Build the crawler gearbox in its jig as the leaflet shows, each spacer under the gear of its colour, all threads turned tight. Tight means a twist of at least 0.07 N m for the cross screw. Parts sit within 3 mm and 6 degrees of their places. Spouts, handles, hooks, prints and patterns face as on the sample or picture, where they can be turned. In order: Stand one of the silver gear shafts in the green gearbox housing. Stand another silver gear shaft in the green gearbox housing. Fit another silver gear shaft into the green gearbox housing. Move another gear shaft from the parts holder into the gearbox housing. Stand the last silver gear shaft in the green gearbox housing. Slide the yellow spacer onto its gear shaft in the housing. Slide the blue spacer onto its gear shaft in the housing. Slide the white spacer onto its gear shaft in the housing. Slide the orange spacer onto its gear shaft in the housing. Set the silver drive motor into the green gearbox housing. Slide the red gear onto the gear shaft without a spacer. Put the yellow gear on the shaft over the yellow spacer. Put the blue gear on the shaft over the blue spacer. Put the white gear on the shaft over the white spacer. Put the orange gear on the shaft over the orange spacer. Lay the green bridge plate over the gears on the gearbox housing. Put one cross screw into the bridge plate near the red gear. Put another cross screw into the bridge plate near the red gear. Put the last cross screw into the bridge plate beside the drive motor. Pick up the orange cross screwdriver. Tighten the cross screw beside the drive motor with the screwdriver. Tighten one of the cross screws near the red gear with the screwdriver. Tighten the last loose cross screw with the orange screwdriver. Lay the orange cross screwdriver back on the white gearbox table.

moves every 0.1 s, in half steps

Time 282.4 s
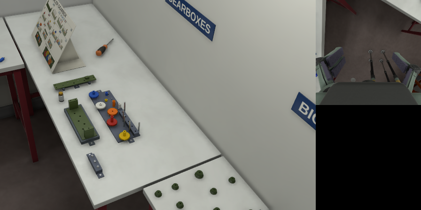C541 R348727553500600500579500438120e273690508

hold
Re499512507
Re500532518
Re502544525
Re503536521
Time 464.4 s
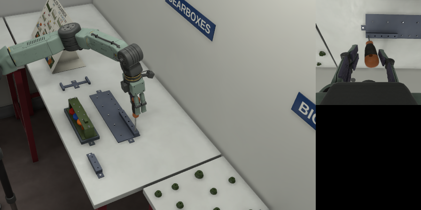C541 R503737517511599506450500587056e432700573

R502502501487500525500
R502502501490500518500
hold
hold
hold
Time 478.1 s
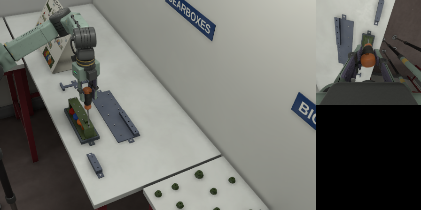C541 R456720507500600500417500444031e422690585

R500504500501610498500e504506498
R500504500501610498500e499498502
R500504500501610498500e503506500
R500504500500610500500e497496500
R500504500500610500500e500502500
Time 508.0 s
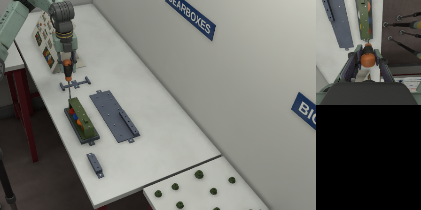C541 R430719547500600500413500450031e377680617

R502500501500396500500e506506502
R500500500500394500500e502502501
R500500500500396500500e498498499
R502500501500396500500e498500499
R502498501500394500500e500500500
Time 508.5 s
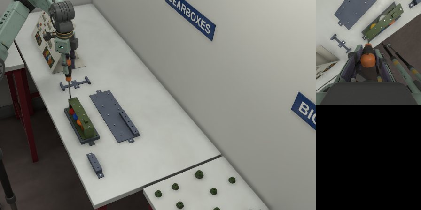C541 R431719547500600500491500400031e377681617

R500498500500394500500e496496499
R500500500500396500500e494492498
R499500502500398500500e499500502
R499500502500396500500e505508504
R499502502500400500500e505510504
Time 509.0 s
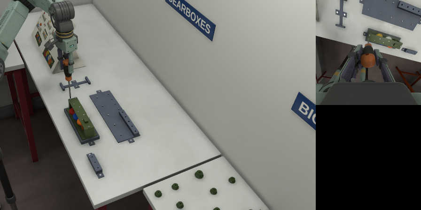C541 R431719548500600500576500436031e377681617

R500506500500422500500e505510504
R500508500500458500500
R500506500500520500500
R500502500500576500500e528534508
R501502498500604500500
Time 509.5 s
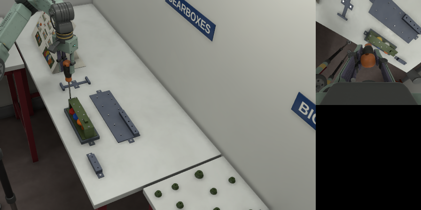C541 R431720548500600500583500444031e380685618

R501502498500608500500e525532505
R500502500500610500500e507510501
R500502500500612500500e502506501
R500502500500612500500e504508501
R501502498500612500500e503502500
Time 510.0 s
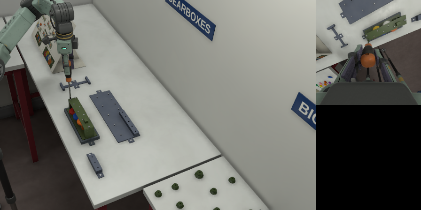C541 R431720547500600500497500400031e384690619

R500502500500608500500e500498500
R500502500500610500500e494494500
R500502500500608500500e497498500
R500502500500608500500e503502500
R498502499500610500500e500500500
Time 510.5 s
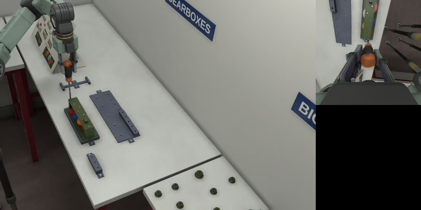C541 R431720547500600500414500449031e384690619

R497502500500608500500e497500500
R499502502500610500500e502506501
R499502502500610500500e500500500
R500502500500608500500e497496500
R499502502500610500500e496496499
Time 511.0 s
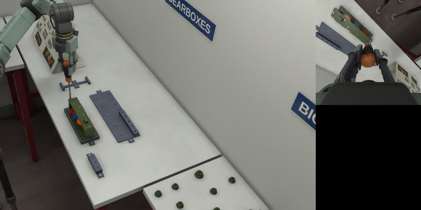C541 R430720547500600500410500544031e384690619

R499502502500610500500e498500499
R499502502500608500500e504506501
R500502500500610500500e500500500
R502502501500608500500e497496500
R502502501500608500500e497498500
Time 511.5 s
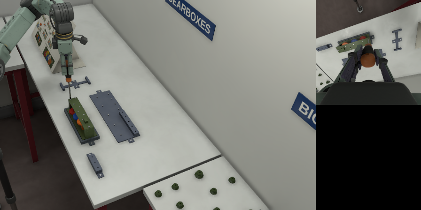C541 R430720547500600500489500599031e384690619

R502502501500604500500e510512501
R500502500501566498500
R500502500500526500500
hold
hold
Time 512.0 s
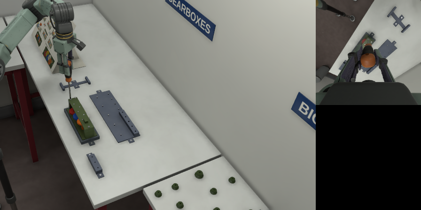C541 R430720548500600500538500592031e386692619

R500498500500492500500
R500492500500478500500
R500492500500444500500e473462495
R498496499500414500500e455442491
R498498499501398498500
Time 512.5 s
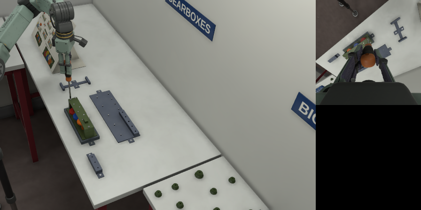C541 R430719548500600500501500600031e380685618

R500498500500396500500e475468492
R501500498500396500500e496494499
R501500498500396500500e503502500
R501500498500398500500e498496499
R500498500500396500500e496494499
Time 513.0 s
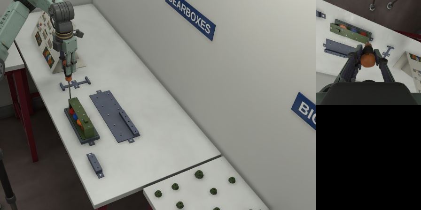C541 R430719547500600500419500558031e377680617

R500500500500398500500e500500500
R501500498500396500500e506508502
R501500498500396500500e506506502
R502500501500394500500e498498499
R502500501500394500500e496494499
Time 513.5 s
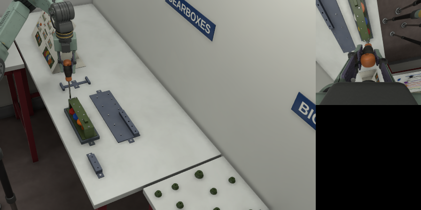C541 R431719547500600500406500467031e377681617

R500498500500398500500e500500500
R500498500500396500500e506508502
R500500500500398500500e506508502
R502500501500396500500e498498499
R502500501500394500500e494494498
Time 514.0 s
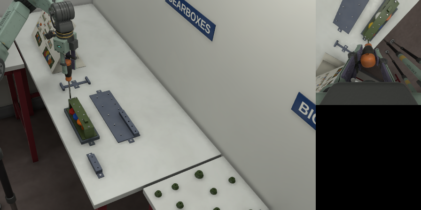C541 R431719547500600500471500404031e377681617

R500500500500394500500e497498500
R500500500500398500500e500500500
R499500502500396500500e497498500
R499500502500394500500e499502502
R499500502500396500500e502502501
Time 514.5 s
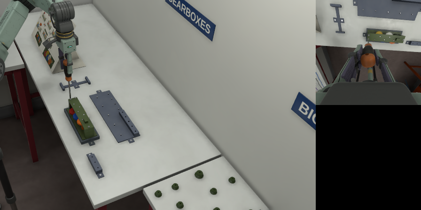C541 R431719548500600500562500422031e377680617

R500500500500398500500e506508502
R500504500500424500500e499502502
R500510500500458500500
R500508500500520500500
R500502500500576500500e528536510
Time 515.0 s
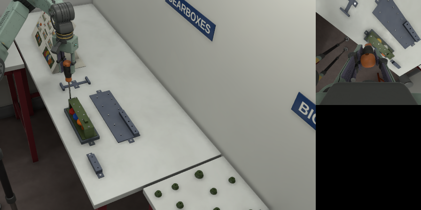C541 R430720548500600500591500459031e378682617

R503502500500604500500
R502502501500612500500e530540507
R500502500500608500500e514520502
R500502500500608500500e504508501
R501502498500610500500e503502500
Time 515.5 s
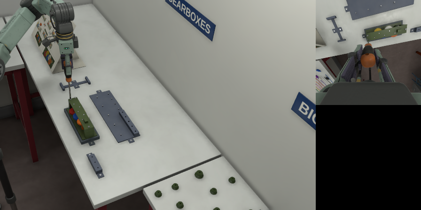C541 R431720547500600500518500402031e384690619

R500502500500612500500e500500500
R498502499500612500500e503504500
R498502499500612500500e500500500
R500502500500610500500e498496499
R500502500500608500500e497496500
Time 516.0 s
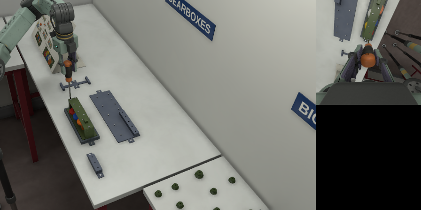C541 R431720547500600500426500432031e384690619

R498502499500610500500e498498499
R498502499500608500500e503504500
R499502502500610500500e504508501
R499502502500610500500e500504503
R499502502500608500500e493492499
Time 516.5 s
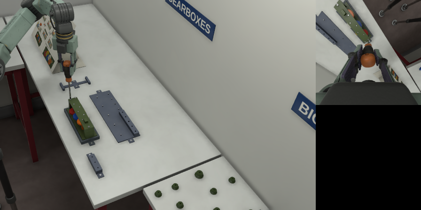C541 R430721547500600500404500527031e384691619

R500502500500608500500e493492499
R499502502500608500500e499502502
R499502502500610500500e506510502
R500502500500610500500e502504501
R500502500500608500500e496494499
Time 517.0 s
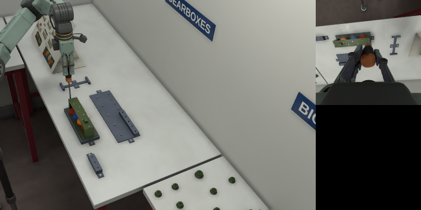C541 R430721547500600500470500595031e384690619

R502502501500610500500e494494500
R500502503500602500500e503508503
R502502501500564500500
R500502500500524500500
hold
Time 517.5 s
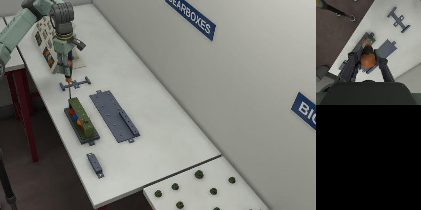C541 R430721548500600500538500592031e385692619

hold
R500496500500490500500
R500492500500478500500e487478497
R500492500500446500500e471460494
R500496500500414500500e457444490
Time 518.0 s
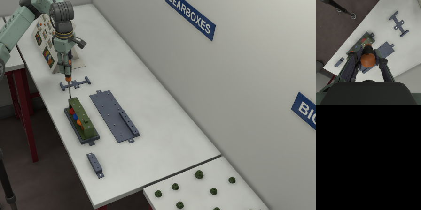C541 R430720548500600500519500598031e382687618

R501500498500400500500
R500500500500396500500e480474493
R498498499500398500500e498498499
R501500498500398500500e504504501
R501500498500396500500e503500500
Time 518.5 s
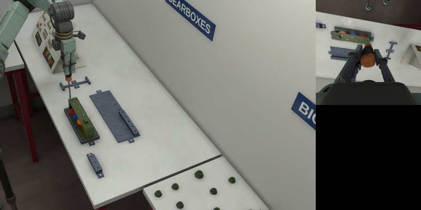C541 R430720547500600500432500573031e377681617

R501500498500396500500e498496499
R500500500500396500500e503502500
R500500500500396500500e504504501
R501500498500398500500e504504501
R501500498500396500500e503502500
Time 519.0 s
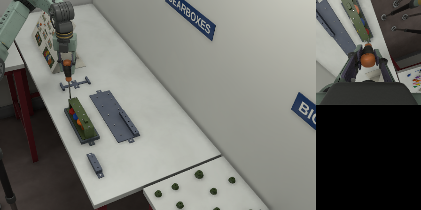C541 R430720547500600500401500486031e377681617

R502498501500396500500e497496497
R502498501500396500500e494492498
R500500500500398500500e500498500
R500500500500396500500e506508502
R502500501500396500500e506508502
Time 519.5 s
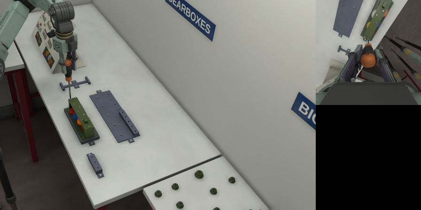C541 R431720547500600500455500411031e377681617

R502500501500398500500e498498499
R500500500500398500500e496494499
R499500502500396500500e497500500
R499500502500396500500e499502502
R499500502500396500500e496496499
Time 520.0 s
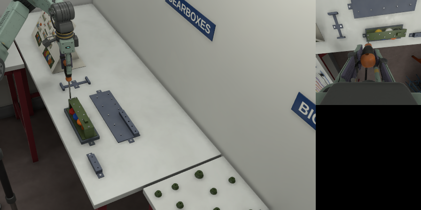C541 R431720548500600500547500412031e377681617

R500498500500396500500e500500500
R500500500500400500500e503506503
R500506500500422500500
R500510500500458500500e502506504
R500506500500520500500e524536512
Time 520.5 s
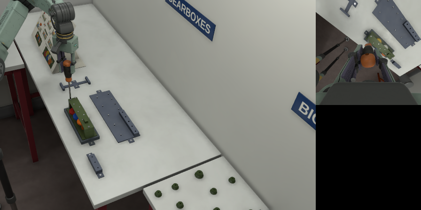C541 R431721548500600500594500467031e377681617

R502502501500576500500
R502502501500604500500e535546508
R500502500500610500500e520526504
R500502500500610500500e509512502
R500502500500608500500e503502500
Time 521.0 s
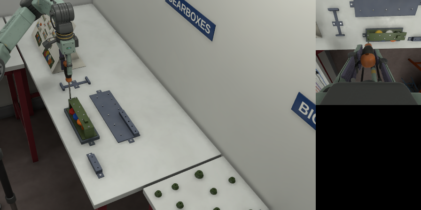C541 R431721548500600500537500407031e384690619

R500502500500610500500e500500500
R498502499500608500500e504504498
R500502497500610500500e506506500
R500502500500610500500e501498498
R500502500500608500500e494494500
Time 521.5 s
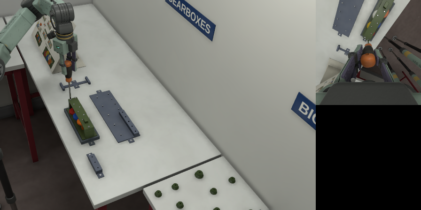C541 R431721547500600500441500419031e384690619

R498502499500610500500e494494500
R498502499500608500500e501500498
R500502500500608500500e504506501
R499502502500610500500e502504501
R499502502500608500500e499502502
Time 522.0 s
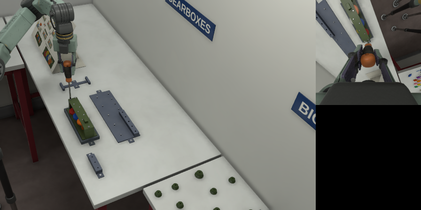C541 R430721547500600500400500507031e384690619

R499502502500608500500e493494499
R500502500500610500500e497498500
R499502502501610498500e503504500
R500502500501610498500e502502501
R502502501500608500500e499500502
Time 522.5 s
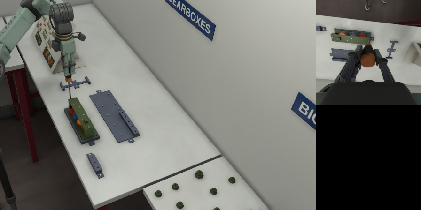C541 R430721547500600500452500588031e384690619

R502502501500608500500e493492499
R500502503500610500500e496500502
R499502502500604500500e499502502
R500502500501566498500
R500502500500524500500
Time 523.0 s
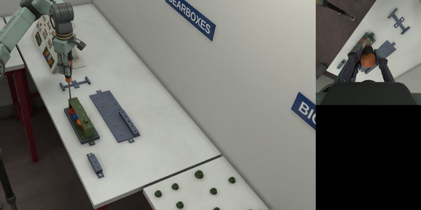C541 R430721548500600500536500593031e384690619

R502502501500504500500
Re496496499
R500502500
hold
hold
